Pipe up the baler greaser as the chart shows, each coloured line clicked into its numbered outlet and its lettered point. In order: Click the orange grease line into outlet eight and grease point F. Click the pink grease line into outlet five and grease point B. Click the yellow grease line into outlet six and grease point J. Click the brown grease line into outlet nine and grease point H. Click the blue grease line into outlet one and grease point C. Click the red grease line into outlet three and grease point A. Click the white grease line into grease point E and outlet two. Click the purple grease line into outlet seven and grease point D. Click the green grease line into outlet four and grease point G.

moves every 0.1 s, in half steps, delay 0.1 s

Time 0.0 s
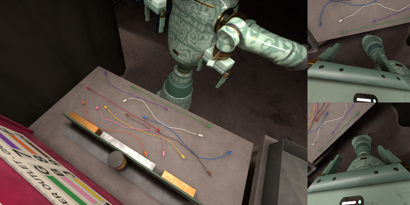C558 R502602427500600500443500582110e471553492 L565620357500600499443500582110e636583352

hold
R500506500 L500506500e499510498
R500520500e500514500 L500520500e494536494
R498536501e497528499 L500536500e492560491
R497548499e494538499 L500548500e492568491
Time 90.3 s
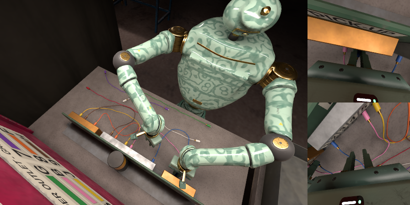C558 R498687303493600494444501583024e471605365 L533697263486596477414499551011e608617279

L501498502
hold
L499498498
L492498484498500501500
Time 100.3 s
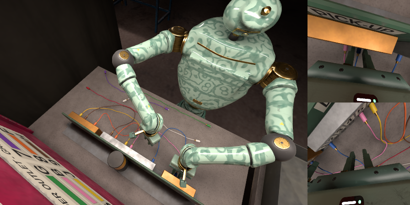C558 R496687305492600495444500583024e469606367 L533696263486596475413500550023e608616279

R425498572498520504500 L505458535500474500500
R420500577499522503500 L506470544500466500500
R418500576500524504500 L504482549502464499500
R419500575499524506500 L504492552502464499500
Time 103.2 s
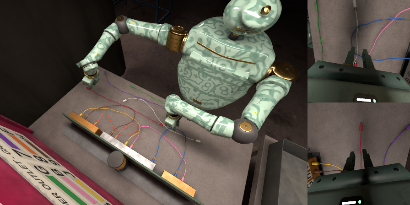C558 R404688394475596509532500595024e460611443 L537690323521596484438500421023e585620294

B499484500
B499474500
L496500505500500500500 B499467500
L498500504 B499463500
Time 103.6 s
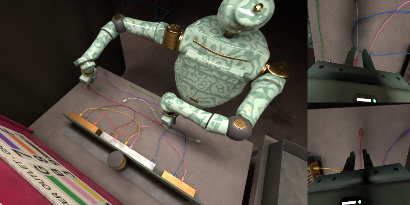C558 R398687398475596509532499595024e455610446 L531690327521597484438500421023e580620297

B499464500
B499470500
B499479500
B499489500
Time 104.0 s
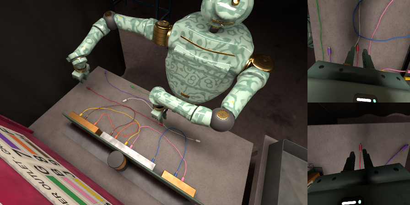C558 R386688406475597509532500595024e442610454 L518690335521597484438500421023e568620305

hold
hold
hold
hold
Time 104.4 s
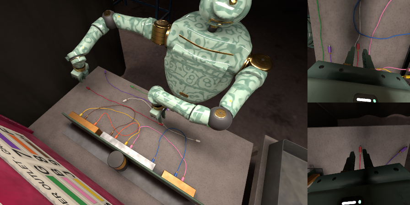C558 R385687407475596509532500595024e440610456 L517690336520597484438500421023e565620306

hold
hold
hold
R502510499500508500500 L502506499500492500500
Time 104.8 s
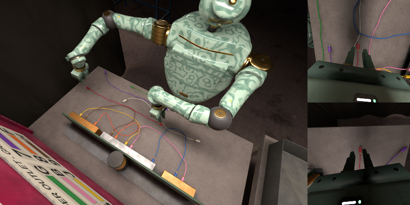C558 R385688407475596509532500595024e440610456 L517690336520597484438500421023e565620306

R502520499500516500500 L502514499500484500500
R502528499500526500500 L502518499500476500500
R503530498497530499500 L502518499500472500500
R503528498497524499500 L503518498500476500500
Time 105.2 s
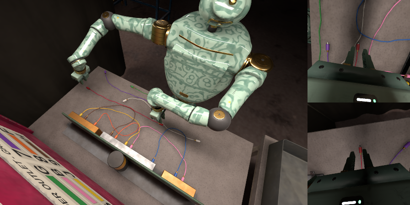C558 R385692407477596512545500589024e439611453 L517693336522597487449500414023e566623306

R502520499500516500500 L504514500500482500500
R502510499500508500500 L503508501
hold
hold
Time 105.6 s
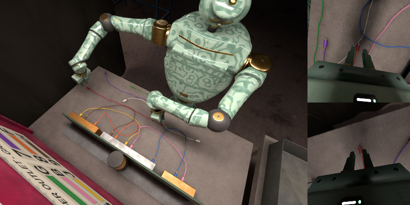C558 R385696406478597514554500584024e438611449 L518696335524597490459500409023e567626307

hold
hold
R503504501 L510506496
R503508501 L521516492
R504516502 L529532489
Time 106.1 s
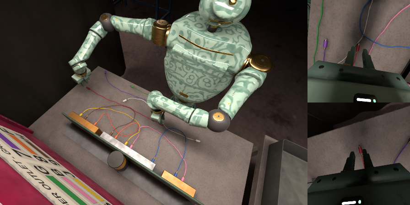C558 R385696406478597514554500584024e438611449 L518696335524597490459500409023e567626306

R506522501 L529546489
R506528501 L519546493498502501500
R504532500500498500500 L508536498
R503532501 L500526500
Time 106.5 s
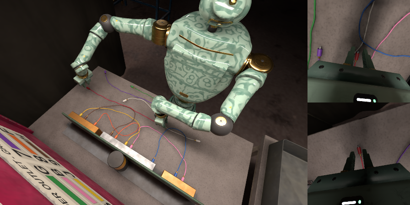C558 R386701407478597514554500584024e437612448 L524704333523597489458500409023e571631305

R503526501 L498520501500500500505
R503520501 L493510504
R502516499 L485502507500500500509
R500514500 L478500511
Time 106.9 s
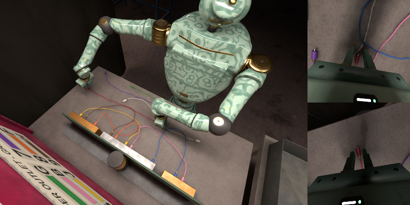C558 R387707407478597514553500585024e437614445 L523709333523597489458500409028e571633306

R499514503 L475500513500500500504
R501510502 L477500512
R500506500 L479500508
L487500506
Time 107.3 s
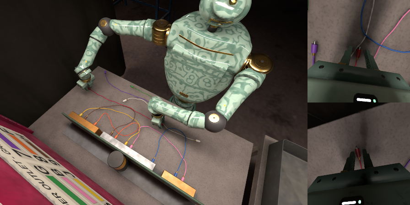C558 R387710407478597514553500585024e437615444 L518709335524596489458500409038e567633310

R500502500
hold
R500502500500500500476 L500500500500500500462
hold
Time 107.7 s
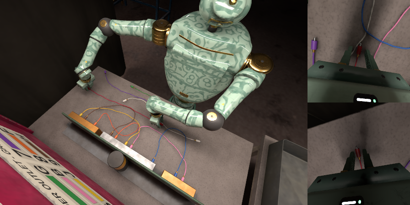C558 R387710407478597514553500585024e437615444 L517709336524597489458500409038e565633311

hold
hold
hold
hold
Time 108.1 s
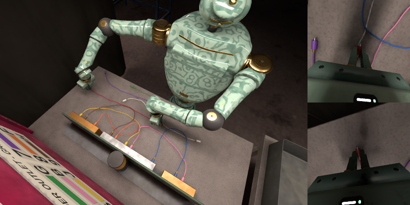C558 R387710407478597514553500585012e437615444 L517709336524596489458500409012e565633311

hold
hold
L501500497
hold
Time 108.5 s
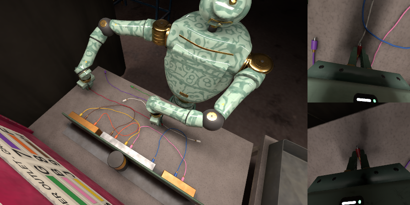C558 R387710407478597514553500585012e437615444 L517709336524597489458500409012e565633311

hold
hold
R500492500 L500492500
R502480499 L500482500e504496495
R504468495500496500500 L501470497500504500500
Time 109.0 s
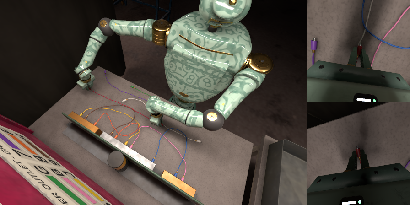C558 R387710407478597514553500585012e437615444 L517708336524596489458500409012e565633310

R507464493500492500500 L505466497500508500500
R509470492500492500500 L504470495500508500500
R507482493500496500500 L502480496
R505490497 L501490497500502500500
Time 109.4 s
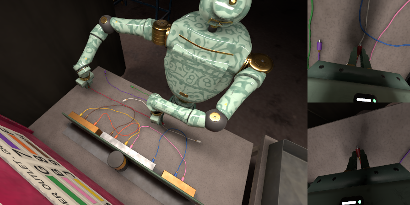C558 R388703405477597513549500587012e437613447 L517702335523597488454500411012e566630308

R502496499
hold
hold
R500486500 L500486500
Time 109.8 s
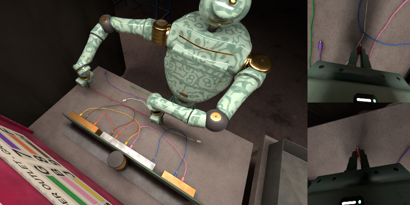C558 R388702405477597513549500587012e438612448 L517701335523597488453500412012e566629308

R503468498500498500500 L502474499
R516450488500494500500 L507460489500506500500
R531444474500486500500 L512454478500514500500
R550452451500478500500 L520456467500522500500
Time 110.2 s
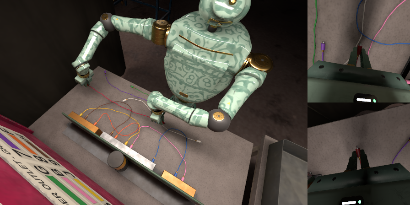C558 R390695403477597511546500589012e438611451 L518695333522597487451499413012e567625306

R568468435502472499500 L525468457502530499500
R578484424500468500500 L527478448502534499500
R581494422500466500500 L529486444500534500500
R581498422500466500500 L530492446500534500500
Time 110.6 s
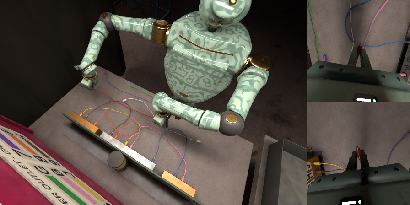C558 R404689389475597507526500597012e438610450 L523689324519597483433500426012e573617300

R580498420500468500500e488490449 L530494446500536500500e544486473
R581500422500468500500e488488442 L529498444500536500500
R581498422500468500500 L529498444500534500500
R581498422499466498500 L529496444500534500500
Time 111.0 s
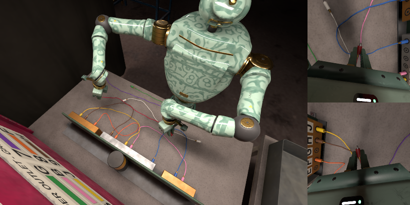C558 R421689372473596501502500600012e435609439 L529688312514597479416500446012e583613294

R581500422499466498500 L530498446500534500500
R581498422499466498500 L528498446500534500500
R581498422500468500500 L529498444500534500500
R581498422500468500500 L529498444500534500500
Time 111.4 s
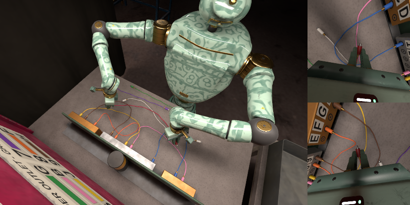C558 R438689355474597494477500597012e434608424 L535688300508597476405500469012e593610290

R583498421499466498500 L530498446500534500500
R583498421499466498500 L530498446500534500500
R581498422500468500500 L530496446500536500500
R582498424500468500500 L529496444500536500500
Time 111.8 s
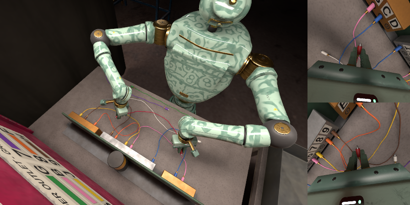C558 R455689338477597489455499589012e437608406 L541687288502597475400500494012e604607287

R582498424499466498500 L528498446501534502500
R581498422499466498500 L529498444500534500500
R581496422497466499500 L530498446500534500500
R581496422498466501500 L529500447500534500500
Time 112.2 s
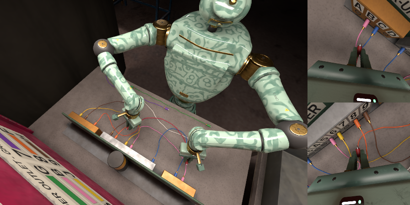C558 R471688321480597483434500575012e444608388 L547687276495597475402500520012e615605286

R581500425500468500500 L528504446500534500500
R578506424499468498500 L525512445500534500500
R570516427497470499500 L521522447500532500500
R548532440497478499500 L513536459500524500500
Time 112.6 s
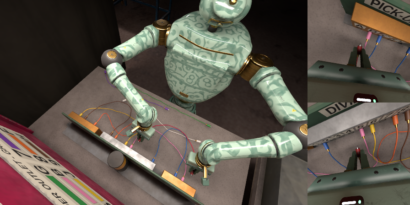C558 R488689304485597479418500558012e456610372 L552689264489597478410500544012e623606286

R524546459500488500500 L504544472498512501500
R505542478 L498538485
R498530489 L496524493
R496516498 L497510499500500500500
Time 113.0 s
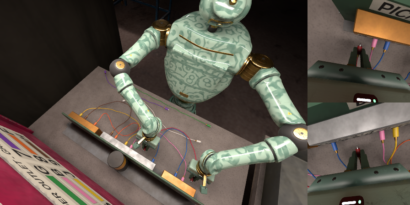C558 R493698296487597478414500551012e464616364 L553697258487597479414500551012e623611286

hold
R498500501
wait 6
L501498502
hold
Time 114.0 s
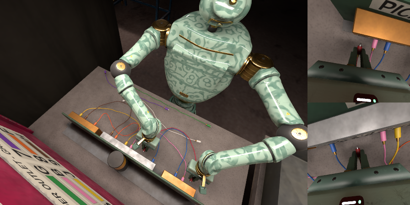C558 R492699296487597478414500551012e465618364 L553698258487597479414500551012e623612286

hold
hold
R495498496 L497500495
R492498491499498498500 L495500491
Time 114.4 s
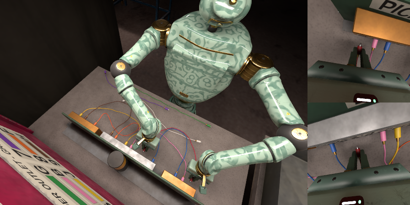C558 R492699296487597478414500551012e465618364 L553698258487597479414500551012e623612286

R490498487 L492500491
R490498487 L493498488
R493498488 L493498488
R493500488 L493498488
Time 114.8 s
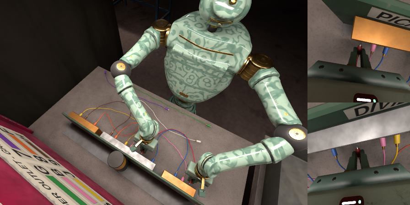C558 R490699293488597477414501550012e465618364 L551698256487597479414500551012e621612286

R493500488 L493500488
R493498488 L494500490
R495498491 L498498492
hold
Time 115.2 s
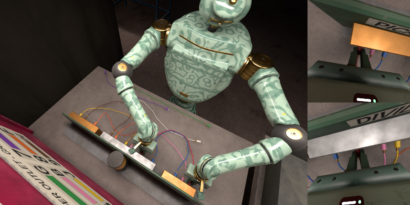C558 R489699291488597478414501550012e467619363 L550698254488597479414500551012e619613286

L497498495
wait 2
R493498488497500502500 L493498488
R489498481495500503500 L489498481495500503500
R487498480493500504500 L487498480
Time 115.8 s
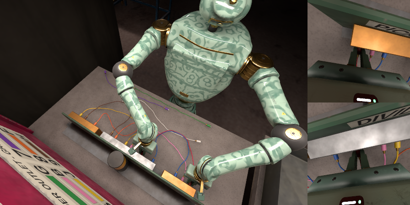C558 R489699290487597478414500550012e467619363 L550698253488597479414500551012e618613286

R486498478 L486498478493500504500
R489498481
R491498485 L492498486
R495498491497500502500 L496498493498500501500
